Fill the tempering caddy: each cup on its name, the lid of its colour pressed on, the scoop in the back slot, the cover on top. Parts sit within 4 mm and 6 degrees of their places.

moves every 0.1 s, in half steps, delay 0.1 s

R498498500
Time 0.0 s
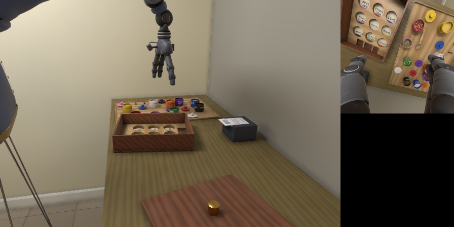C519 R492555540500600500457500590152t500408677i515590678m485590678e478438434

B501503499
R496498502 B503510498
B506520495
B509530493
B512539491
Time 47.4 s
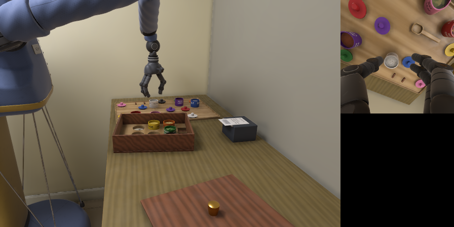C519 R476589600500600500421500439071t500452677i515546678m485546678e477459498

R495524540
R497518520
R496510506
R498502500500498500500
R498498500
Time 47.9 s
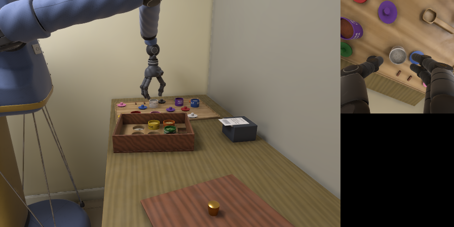C519 R475595607500600500421500438071t500452677i515546678m485546678e477464507

hold
hold
R498498502
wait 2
R498508500t500505500i500495500m500495500
R498518498
R500528498t500505500i500495500m500495500e504518506
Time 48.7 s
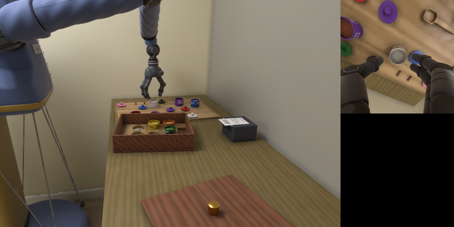C519 R475595607500600500422500438070t500453677i515545678m485546678e477464508

R500532500t500505500i500495500m500495500
R498528500t500505500i500495500m500495500
R496520500t500505500i500495500m500495500
R496508502t500505500i500495500m500495500
Rt500505500i500495500m500495500
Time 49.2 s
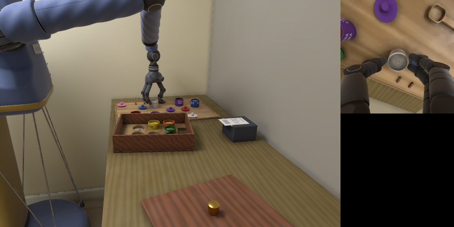C519 R476603607500600500422500438055t500460677i515538678m485539678e478469509

Rt500505500i500495500m500494500
Rt500501500i500495500m500494500
Rt500503499i500498499m500498499
R498496500t500509497i500495498m500495498
R498486500t500515496i500492498m500491497
R498474502t500515496i500490498m500490497
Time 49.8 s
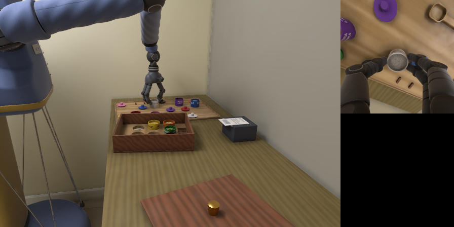C519 R475604607500600500422500438046t500465677i515534678m485534678e478469509

R498462502m500489498
R498456502i500489498
R498470500
R498488500
hold
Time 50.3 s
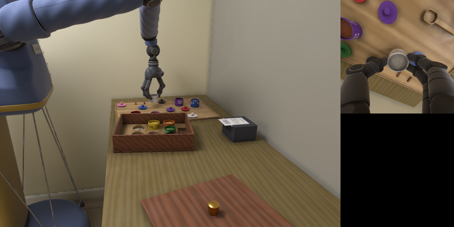C519 R475595607500600500422500438045t500466676i515533678m485533678e477464507

hold
R498498502
R498494502
R498482498
R499466490
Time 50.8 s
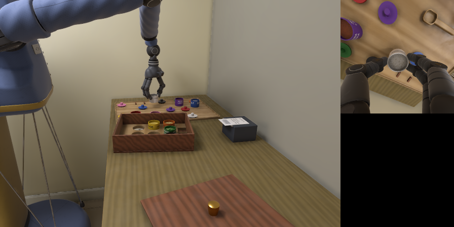C519 R475595607500600500422500438045t500466676i515533678m485533678e477464507

R501450462e499466456
R501442432e499456430
R502452410500498500500
R505472400
R507484394498498500500
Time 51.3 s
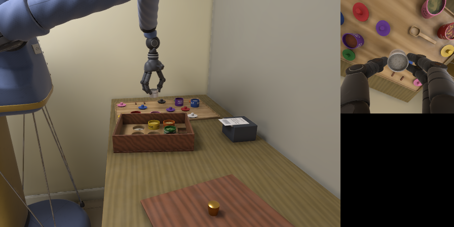C519 R476583593500600501422501437045t500466676i515533678m485533678e477455492

R505492394498496500500e498490402
R503492394e495490399
R503492396498498502500e493496397
R505494394498498502500e489500397
R505494392498498500500e483500395
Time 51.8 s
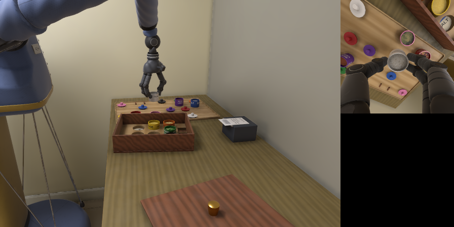C519 R478581563500600501424501435045t500466676i515533678m485533678e476452463

R503494392498498500500e479502394
R503494394498496502500e475504396
R505492394e471504396
R505494394498498500500e467508398
R505494396e463512397
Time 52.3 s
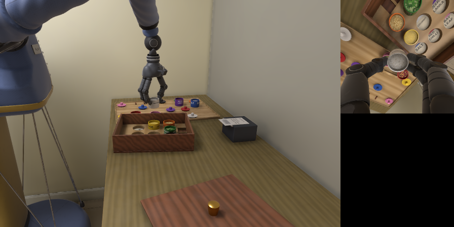C519 R480580532500600501425500433045t500466676i515533678m485533678e468452433

R505498396498498500500e460518401
R504502404498496500500e460518409
R504508416e465520424
R500516440e476520444
R501520462
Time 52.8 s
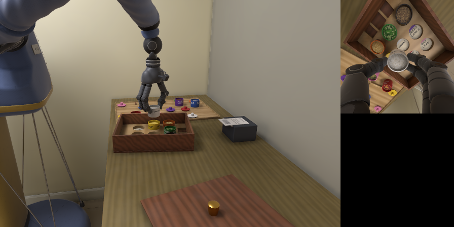C519 R481581507500600501427501432045t500466676i515533678m485533678e457456406

R499514482
R498508496
hold
hold
hold
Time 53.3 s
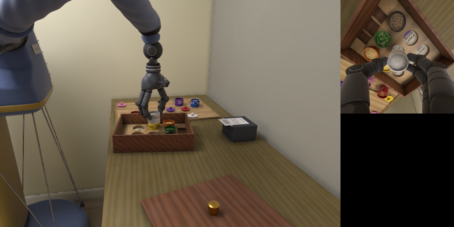C519 R482585499500600500427500432045t500466676i515533678m485533678e456459402

hold
hold
R498508500
R498522500
R496538500
R496544500
